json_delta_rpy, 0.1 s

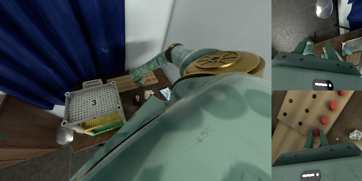R 411 -468 38, 9 -41 -91, -97 -23 0, 21. L 512 328 278, 8 -4 -100, 48 -87 7, 63. Base. Head -47 57. Camera 86 -52 704, 37 -40 -84, -74 -68 0

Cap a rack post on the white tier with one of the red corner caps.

{"right": {"position": {"x": 0.4, "y": -0.1, "z": 17.0}, "grip": 0.00}}
